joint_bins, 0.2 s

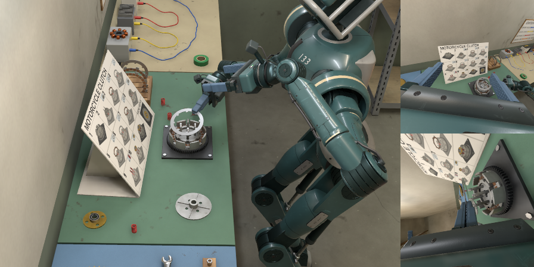R joints 7 32 -27 125 -125 41 68, 433 -41 109, 54 79 -29, -12 -27 -96, 1. L joints 16 95 28 140 -88 54 31, 383 224 415, 82 -42 -38, -49 -87 -8, 110. Torso joints 376. Base. Camera 465 1459 1236, -3 -77 -63, -100 1 3

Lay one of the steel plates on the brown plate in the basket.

123 133 122 119 143 108 116 1 128 128 128 128 128 128 128 255 128 128 128 128
